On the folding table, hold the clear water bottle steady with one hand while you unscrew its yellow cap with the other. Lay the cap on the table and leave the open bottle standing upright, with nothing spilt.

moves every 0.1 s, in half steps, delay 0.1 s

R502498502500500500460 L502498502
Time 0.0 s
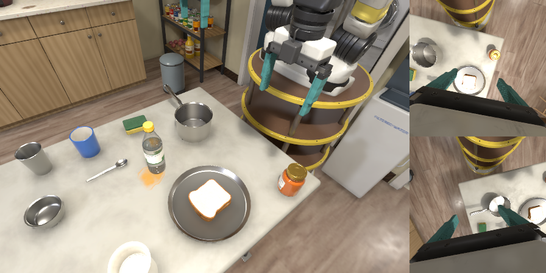C546 R491565461500600500560500420110e561482513 L548574359500600500560500420110e614489415

R505502492500510500460 L488508503497504508500
R509508481500526500460 L468520506493510520500
R514514467500536500466 L447532509490514527500
R519516457500538500500 L433542510488516531500
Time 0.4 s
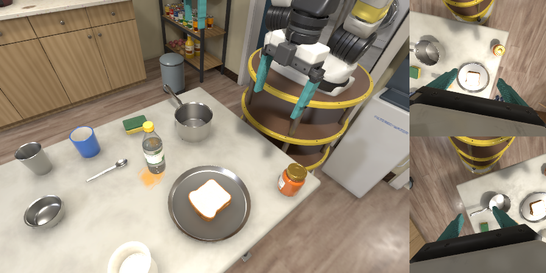C546 R492567456500600500546500411068e560483511 L541579360488599496555504416110e615488416

R519518451500536500500 L427546511488516533500
R519518449500536500500 L425546513488516533500
R521520449500538502500 L425544513488516533500
R521520451498538502500 L425544513490516535500
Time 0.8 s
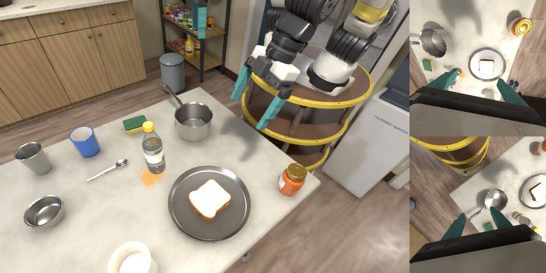C546 R495571446500600501522501402068e558484506 L526588362466594491544507410110e615488415

R521520451498536500500 L425546513490516535500
R519518449500536500500 L425546513488516533500
R519518449500538500500 L425546515488516533500
R521518451498538500500 L425544515488518535500
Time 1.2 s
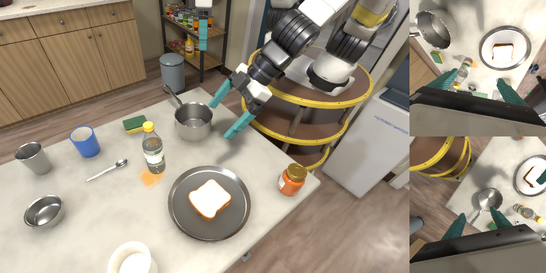C546 R500576433500600501489501401068e556486498 L507600365441580490528509405110e612495404

R521520451498538500500 L427542515488518535500
R519520451500538500500 L427542515488516535500
R519518453500536500500 L427540515490516535500
R519518453500536500500 L429538515490516533500
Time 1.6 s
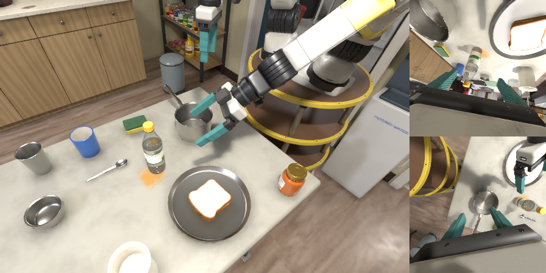C546 R504580422500600501461501408068e556488490 L490610368422562493514506401110e614515381

R517516459498538502500 L437532514490516533500
R514514467498538502500 L449526513490514533500
R509506481500526500500 L469514508492510524500
R504502494500510500500 L488504503497504512500
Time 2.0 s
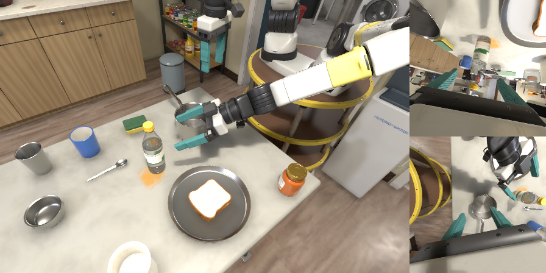C546 R507584414500600501439500421068e556490483 L479616370410544497503500400110e615540365

hold
L500498504
R500498502
hold
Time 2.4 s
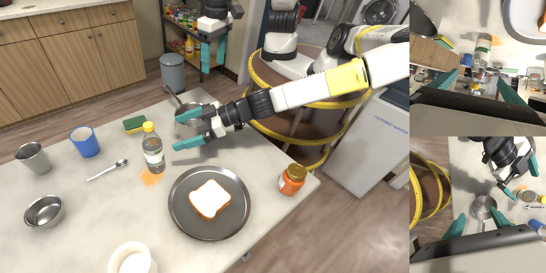C546 R507584414500600500438500421068e556490483 L479616370409542498503500400110e616542364

hold
R502498504 L502498504
hold
R500496504
hold
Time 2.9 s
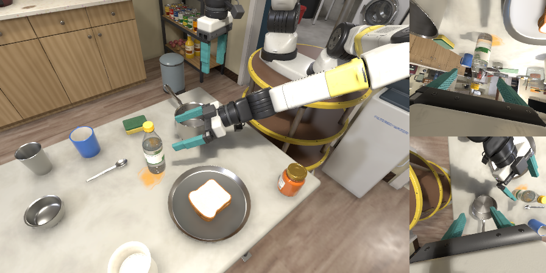C546 R507583414500600500438500421068e556490483 L479616371409542498503501400110e616542364

hold
L484512501
R502500502 L464528502
L450542501
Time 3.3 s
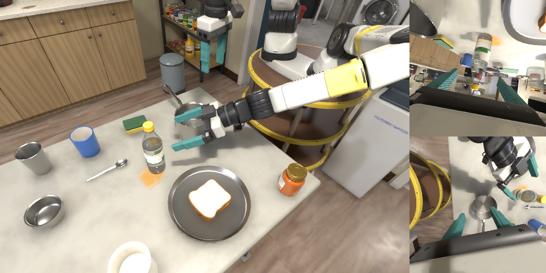C546 R507583414500600500438500421068e556490484 L477617370409542498503501400110e615543364

L444548498
R502498504 L442550498
L444548500
L448544501498500500500
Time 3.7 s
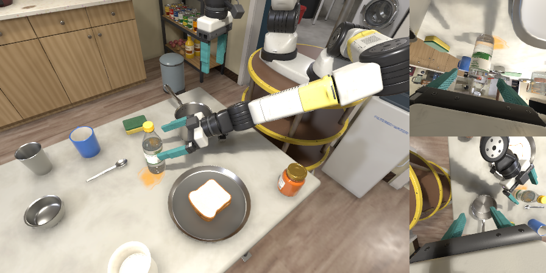C546 R507583414500600500438500421068e556490484 L465628370409542498503501400110e603555364

L454540499
L466530500
L478518501
L490508501
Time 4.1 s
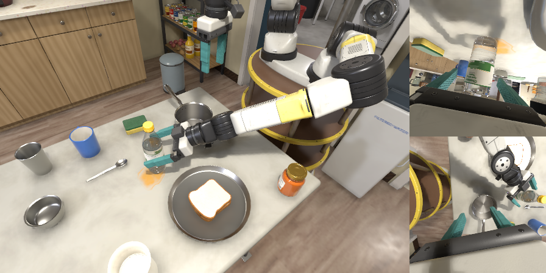C546 R507583414500600500438500421068e556490484 L454637369409542498502500400110e593565367

L498500502
hold
L502498502500500500460
L502498502500500500460
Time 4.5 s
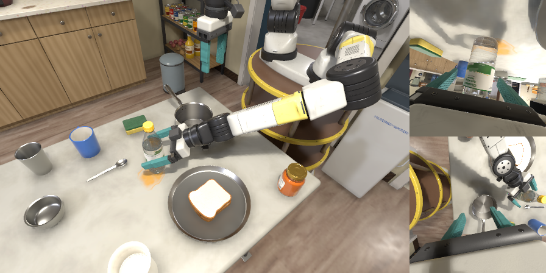C546 R507583414500600500438500421068e556490484 L453638369409542498502500400110e592566367

L500498502500500500460
hold
L502498502500500500468
hold
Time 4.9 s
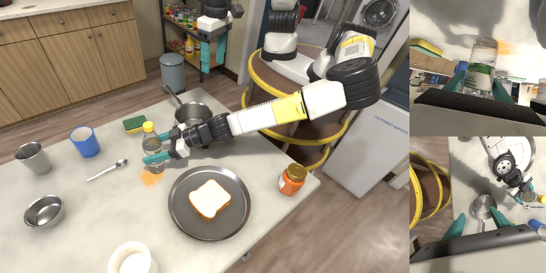C546 R507583414500600500438500421068e556490484 L453638369409542498502500400070e592566367

hold
hold
hold
hold
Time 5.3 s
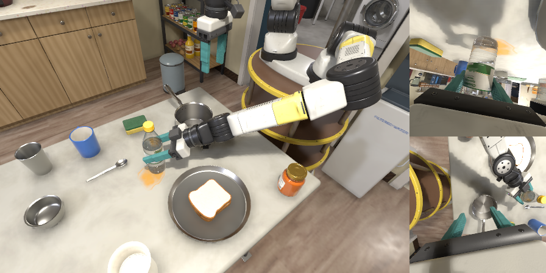C546 R507583414500600500438500421068e556490484 L453638369409542498502500400063e592566367

L502480502
L504462502
L514450505
L524452508
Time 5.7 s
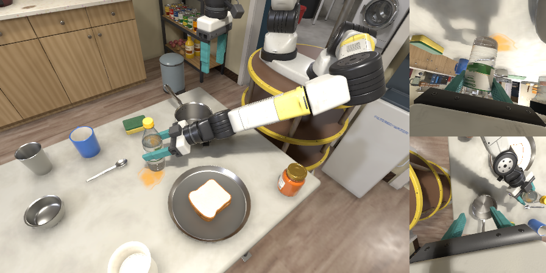C546 R507583414500600500438500421068e556490484 L454632370410543498502500400063e593560367

L516468503
L506488502
hold
hold
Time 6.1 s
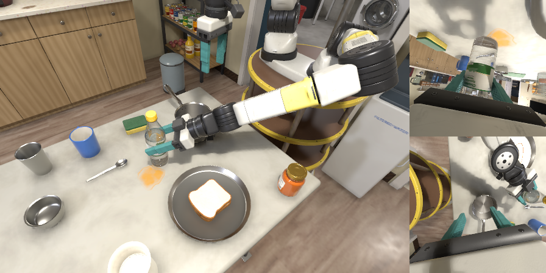C546 R507583414500600500438500421068e556490484 L456629370410543498502500400063e595556367

hold
hold
hold
L502494502
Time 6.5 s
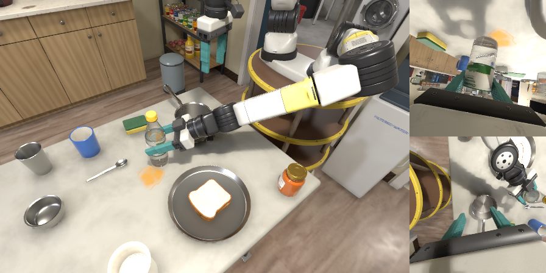C546 R507583414500600500438500421068e556490484 L456629370409542498502500400063e595556367

hold
hold
hold
R505500490500502500500 L520496505
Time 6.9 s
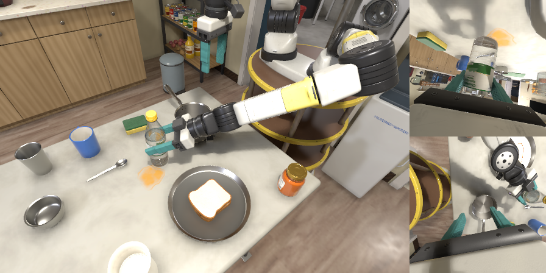C546 R507583414500600500438500421068e556490484 L456629370409542498502500400063e595556367

R512504477500504500500 L541494511
R516506465500506500500 L563494514
R519506459500506500500 L579494521
R519506455500506500500 L587494522
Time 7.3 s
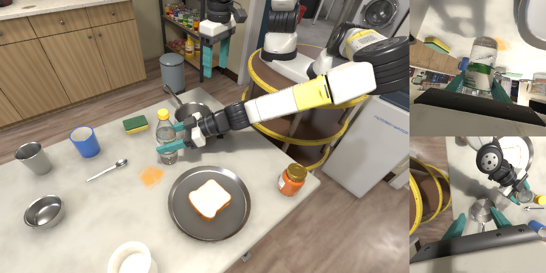C546 R510585407500600501435500424068e556492478 L469628373410542498503500400063e605552364

R521508453498508500500 L589496524
R519508453498508500500 L591496524e571494485
R519510453500506500500 L591496524
R519512455500506500500 L591496522
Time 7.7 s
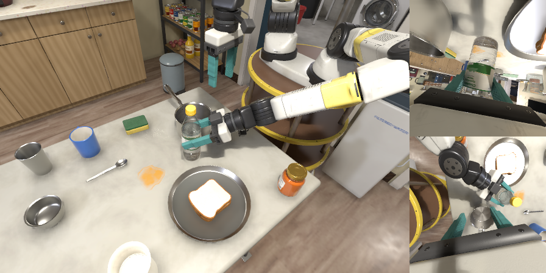C546 R514586397500600500432500427068e557495472 L487628377410543497503500400063e617549362

R517516457498508500500 L591498524
R517522461498508500500 L589508524
R514528467500506500500 L579524521
R512534473500506500500 L553538515
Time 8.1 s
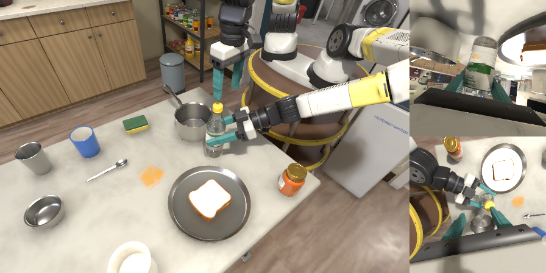C546 R518592386500600501427501431068e557501462 L509630381409542498503500400063e637548360

R509536481498506502500 L527544510
R505532490498504502500 L510534507
R502522498498504500500 L504518504
R500510500 L502508502
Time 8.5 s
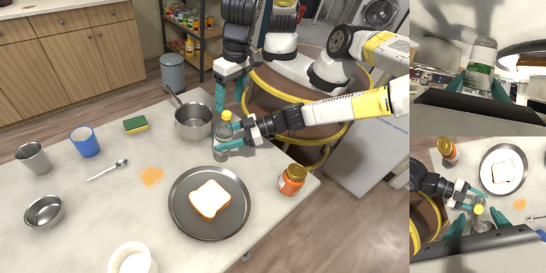C546 R519598383500600500425500434068e557503459 L512638382409542498502500400063e639555358

R500500502500500500500
R502498502
hold
hold
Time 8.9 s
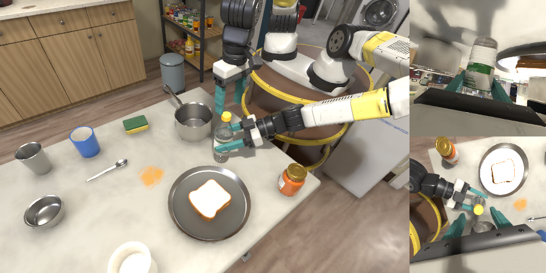C546 R519599383500600500425500434068e557504458 L512638382409542498502500400063e639556358

hold
R498522504
R498544504
R498544504
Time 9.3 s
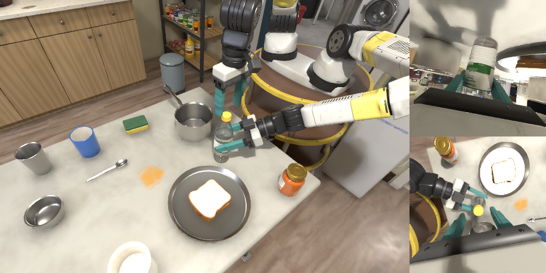C546 R519603383500600500425500434068e557505457 L512638382409542498502500400063e639556358

R498530502
R500514502
R500504504
hold
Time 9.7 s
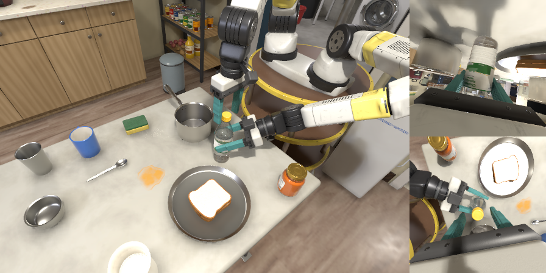C546 R518609383500600500425500434068e556507455 L512638382409542498502500400063e639556358

R500498504500500500460
R502498502500500500460
R502498502500500500460
hold
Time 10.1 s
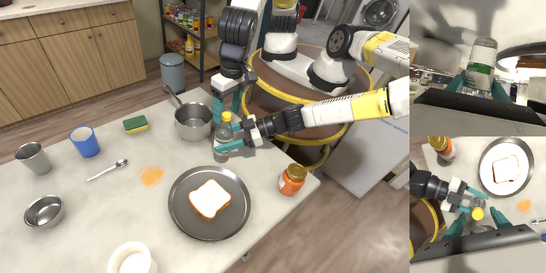C546 R518609383500600501425500434062e556507455 L512638382409542498502500400063e639556358

R500498502498500500460
R500498502498500500460
R500498504500500500500
hold
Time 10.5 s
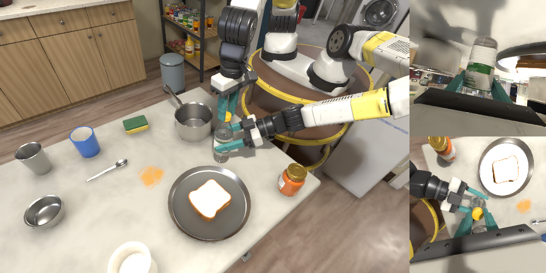C546 R518609383500600500425500434031e556507455 L512638382409542498502500400063e639556358

hold
hold
R502498502500496500500
R502498502500476500500
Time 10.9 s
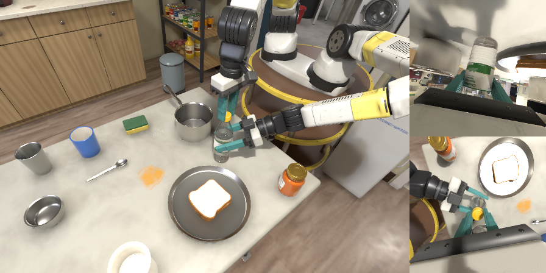C546 R518609383500600500425500434030e556507455 L512638382409542498503500400063e639556358

R500498504500452500500
R500498504500422500500
R500498504500400500500
R502498504500392500500
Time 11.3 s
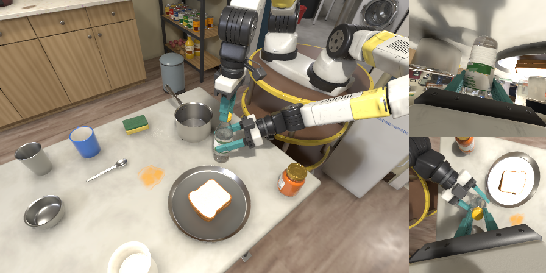C546 R518609383500600500461500408030e553507457 L512638382410542497503500400063e638555358

R502498504500392498500
R500498504500392498500
R500498504500392498500
R502498504500392498500e463516510
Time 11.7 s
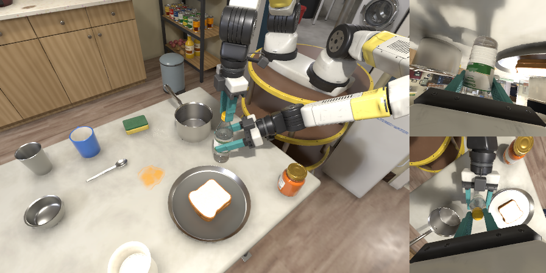C546 R518608383500600500551500414030e546508461 L512638382410543498502500400063e638555358

R502498504500392500500e463518510
R502498504500392500500
R500498504502392498500
R500498504502392498500
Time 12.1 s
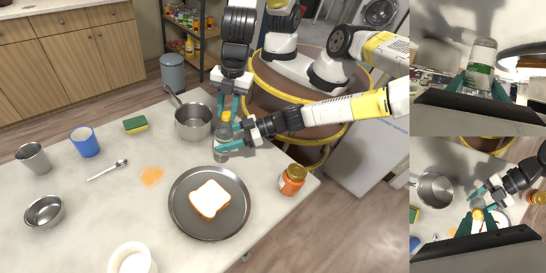C546 R518608382500600500598500481030e539510464 L512638382410543498502500400063e639555358

R500498504500392500500
R502498506500392500500
R502498504502392500500
R500498504502392500500
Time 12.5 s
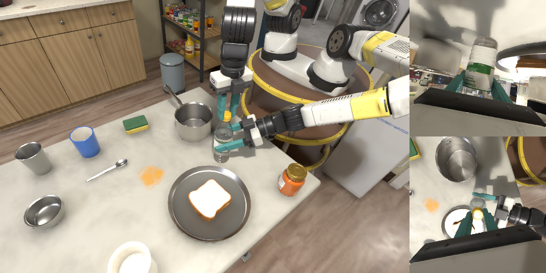C546 R519608382500600499580501560030e533513466 L512638382410542498502500400063e639555358

R500498504502392500500
R500498504500392500500
R500498504500392500500e470528504
R500498504502392500500e470530502
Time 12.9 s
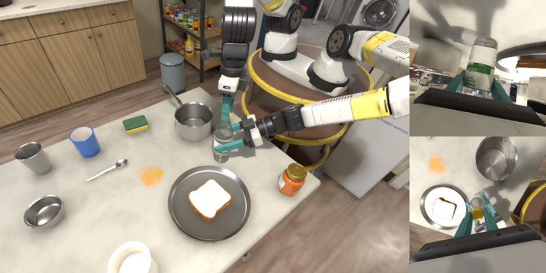C546 R519608382500600499520500598030e529516467 L512638382410543498502500400063e639556358

R500498504502394500500
R500498504500394500500
R500498504500392500500
R500498504500392502500
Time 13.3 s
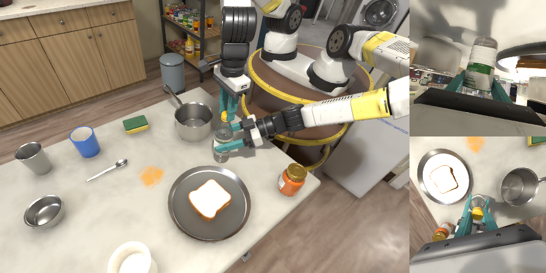C546 R518608383501600500433500574030e522522469 L512638382409542498502501400063e639556358

R500498504500398502500
R502492502500428500500
R500484502500462498500
R500488502500484500500
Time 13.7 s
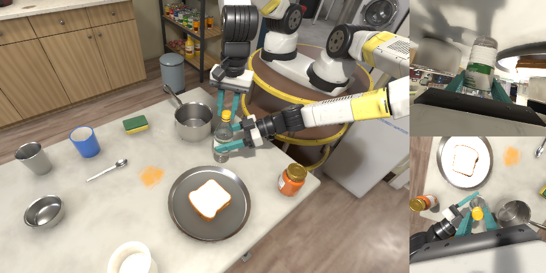C546 R518607383500600500404500530030e520524470 L512638382409542498502500400063e639556358

hold
hold
R502498504
R500496504
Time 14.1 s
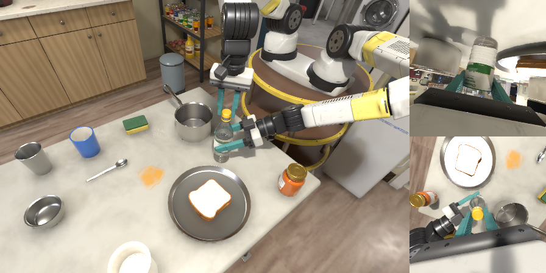C546 R518606383500600500403499526030e520524470 L512638382409542498502500400063e639556358

R490484503500506500500
R476474502500510498500
R450492499498514500500e486522495
R422518499500518500500
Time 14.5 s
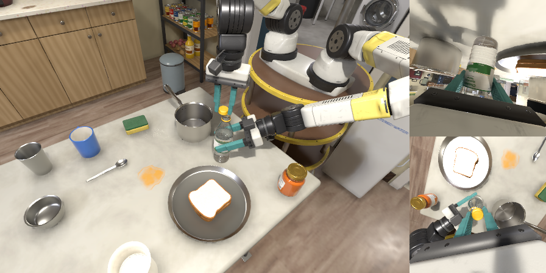C546 R512603382500600500405500532030e519525470 L512638382409542498502500400063e639556358

R410536498500520500500
R408546498500522502500
R410554500500522502500
R414562498498522502500
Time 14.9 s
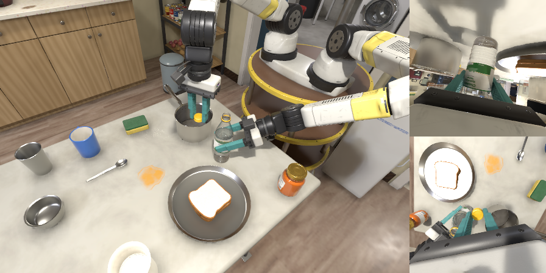C546 R492613382501600501412500547030e515536466 L512638382409542498502500400063e639556358

R424572499498522502500
R436582500500522502500
R452592499500522502500
R468600500498522502500
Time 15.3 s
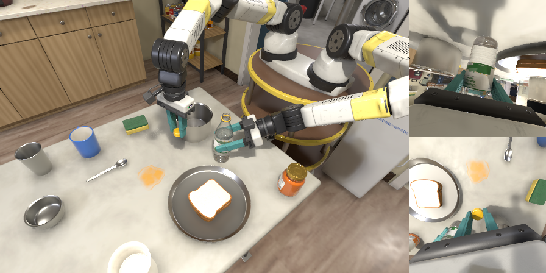C546 R477632381501600501421500562030e513551460 L512638382409542498502500400063e639556358

R484604503498522502500
R494602504500522502500
R500584502500518502500e497560488
R502564502498514500500
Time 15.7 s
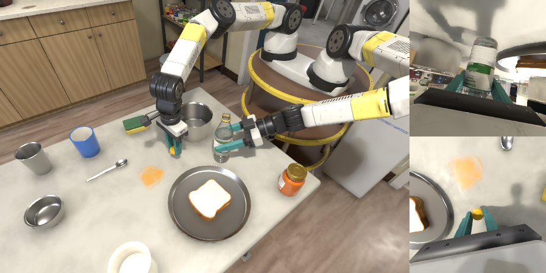C546 R475652381500600501431499573030e512560458 L512638382409542498502500400063e639556358

R500540504498510500500
R500520502
R502506502
hold
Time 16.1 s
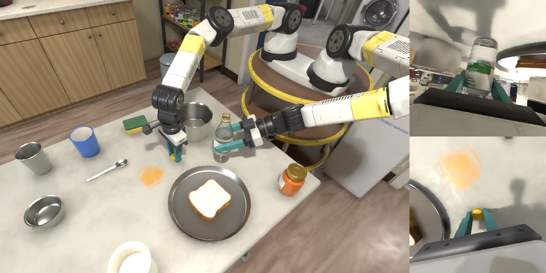C546 R474660381500600500436500577030e511567458 L512638382409542498502500400063e639556358

hold
R502500502500500500538 L500498502500500500540
L500498502500500500540
L500498502500500500540
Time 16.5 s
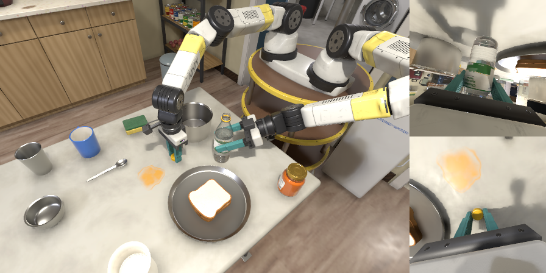C546 R474660381500600500436500577030e511567458 L512638382409542498502500400063e639556358

L500498504500500500540
L500498504498500500540
R502498504 L502500502498500500528
R502498504
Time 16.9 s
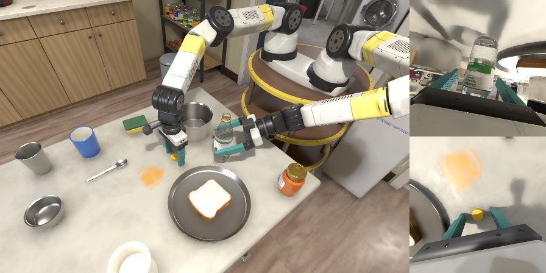C546 R475660381500600500436500577068e511567458 L512638382410543498502500400103e638555358

hold
hold
hold
R502486502 L510492503e512506499
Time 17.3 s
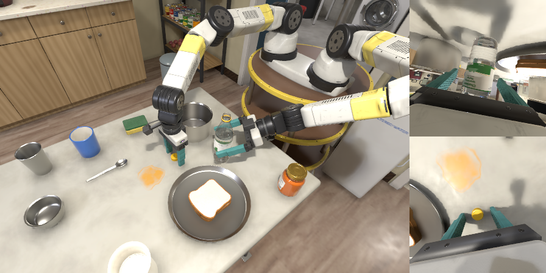C546 R475660381500600500436500577068e511567458 L512638382410542498502500400110e639556358

R502466502 L528482504e532494502
R502442502 L548472505e548478509
R500424504 L564462504e565468516
R500416504 L572456503e579464521
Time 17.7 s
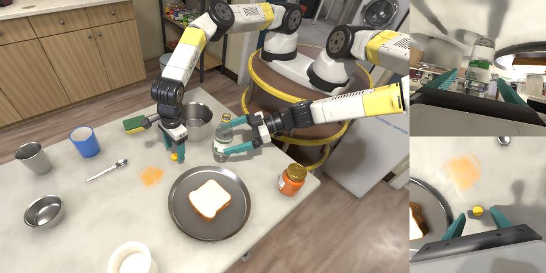C546 R475649381500600500436500577068e511560459 L522633383410543498503500400110e650551360

R502414502 L574456505e582464527
R502422502 L568462504e576470529
R502438504 L554468503
R500460504 L534478504
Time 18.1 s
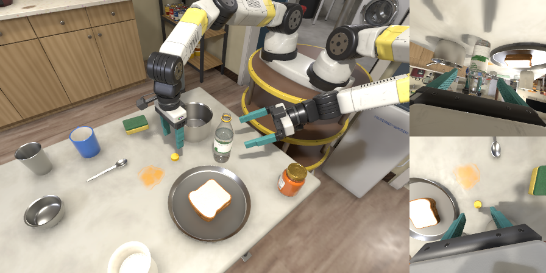C546 R475632381500600500436500576068e512552460 L537624383410543497503500400110e667543367

R500480502
L502498502
hold
R500500504
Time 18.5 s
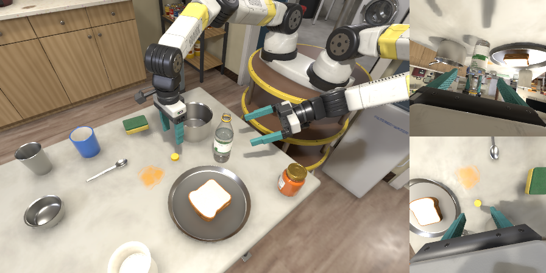C546 R475630381500600500436500577068e513551460 L538623383410543498502500400110e669542368

hold
hold
hold
hold
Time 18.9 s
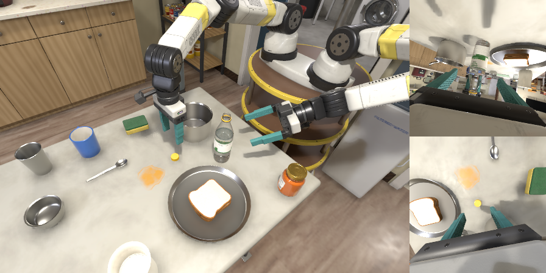C546 R475630381500600500436500577068e513551460 L539623383409542498502500400110e669542368

hold
hold
hold
hold
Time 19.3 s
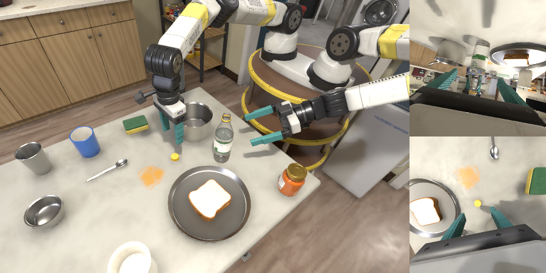C546 R475630381500600500436500577068e513551460 L539623383409542498502500400110e669542368

hold
hold
hold
hold
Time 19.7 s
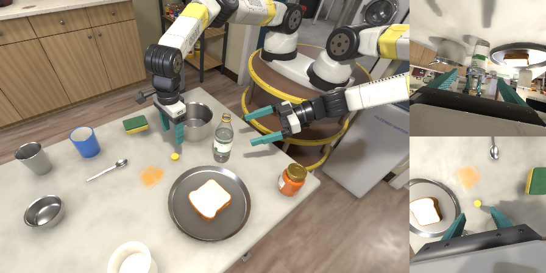C546 R475630381500600500436500577068e513551460 L538623383409542498502500400110e669542368

done
